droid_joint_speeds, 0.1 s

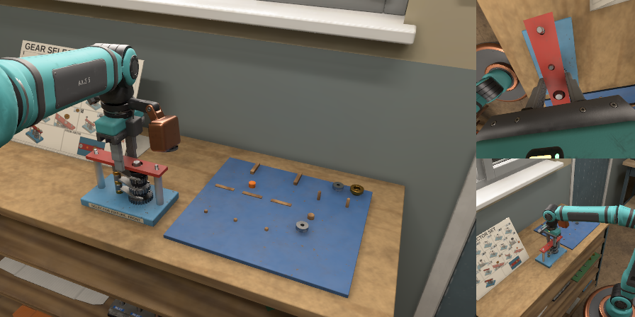R joints 2 -8 110 0 78 105, 567 -15 119, 0 0 -100, 96 -29 0, 37. Base. Camera -205 -327 619, 85 6 -52, 9 -100 3

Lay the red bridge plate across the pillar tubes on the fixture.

[0.00, 0.00, 0.02, 0.00, -0.02, 0.00, 0.78, 0.000, 0.000, 0.00]
